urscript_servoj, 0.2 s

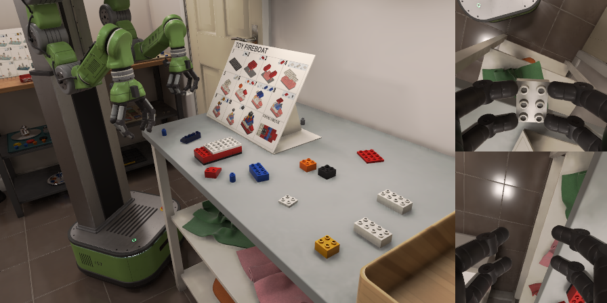R joints 17 -18 49 90 112 157 26, 433 -310 91, 9 -3 -100, 35 94 1, 44, tips 18 -30 147, 18 29 147, -18 29 146, -18 -30 147. L joints -18 -36 57 96 119 149 32, 361 102 71, 5 -1 -100, 26 97 0, 26, tips 18 22 130, 18 -20 130, -18 -20 130, -18 21 130. Torso joints 712. Base. Camera 1078 -1070 469, -38 81 -44, 92 39 -7
servoj([0.2985, -0.3071, 0.8625, 1.5627, 1.9504, 2.7440, 0.4453]) # right
rq_move(167) # right
set_thumb([0.018, -0.030, 0.147]) # right
set_index([0.018, 0.029, 0.147]) # right
set_middle([-0.018, 0.029, 0.146]) # right
set_ring([-0.018, -0.030, 0.147]) # right
servoj([-0.3205, -0.6362, 0.9987, 1.6690, 2.0717, 2.6061, 0.5617]) # left
rq_move(203) # left
set_thumb([0.018, 0.022, 0.130]) # left
set_index([0.018, -0.020, 0.130]) # left
set_middle([-0.018, -0.020, 0.130]) # left
set_ring([-0.018, 0.021, 0.130]) # left
set_torso([0.712])
set_base([0.000, 0.000, 0.0000])

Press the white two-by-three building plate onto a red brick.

servoj([0.2870, -0.3080, 0.8653, 1.5619, 1.9425, 2.7467, 0.4514]) # right
rq_move(166) # right
set_thumb([0.018, -0.031, 0.147]) # right
set_index([0.018, 0.030, 0.147]) # right
set_middle([-0.018, 0.030, 0.146]) # right
servoj([-0.3065, -0.6354, 0.9960, 1.6691, 2.0802, 2.6023, 0.5534]) # left
rq_move(233) # left
set_thumb([0.018, 0.019, 0.129]) # left
set_index([0.018, -0.014, 0.128]) # left
set_middle([-0.018, -0.013, 0.127]) # left
set_ring([-0.018, 0.013, 0.126]) # left
set_base([-0.010, -0.021, 0.0114])
